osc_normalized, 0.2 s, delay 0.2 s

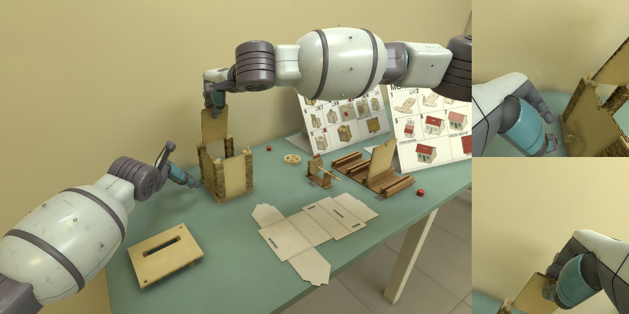R 907 70 257, 44 7 -90, 90 5 44, 1, tips 21 47 153, 29 67 156, 6 70 155. L 874 174 60, 15 -69 -70, -97 -25 5, 10, tips 21 -37 153, 23 -80 155, 9 -54 93. Base. Camera 209 265 517, 81 -30 -51, -37 -93 -6

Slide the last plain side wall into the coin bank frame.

[0.036, 0.005, 0.002, -0.013, 0.102, 0.001, 1.00, 0.000, 0.000, 0.000, 0.000, 0.000, 0.000, 0.000, 0.000, 0.000, 0.000, 0.000, 0.000, 0.000, 0.000, 0.000, 0.83, 0.000, 0.000, 0.000, 0.000, 0.000, 0.000, 0.000, 0.000, 0.000, 0.000, 0.000, 0.000]
